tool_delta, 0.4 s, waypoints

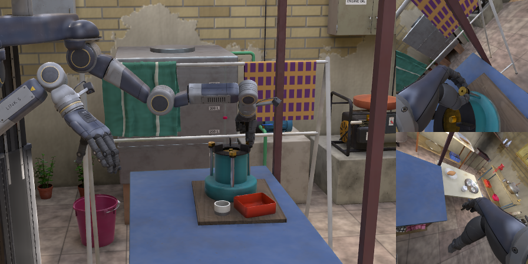R -252 403 1227, 0 100 0, 88 0 -47, 96, tips 15 -12 123, 21 106 124, 4 106 125, -13 107 122, -28 104 102. L 192 531 1863, 1 100 0, -5 0 -100, 17, tips 17 -29 124, 24 -59 126, 6 -64 127, -9 -40 59, -21 -40 53. Base. Camera 735, 0 26 97, 100 1 0

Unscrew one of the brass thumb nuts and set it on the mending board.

R499499500500500500500 L498503500499499522511t499506500i500492499m500493499r500500502l500500501 B500500500
